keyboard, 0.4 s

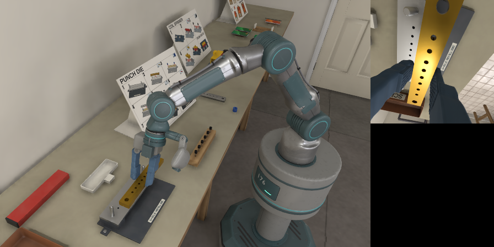R -77 707 638, -13 94 -30, 91 0 -40, 34. Base. Camera 820, 4 60 80, 100 -6 0

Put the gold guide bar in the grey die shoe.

> a41 f9 w2 x34
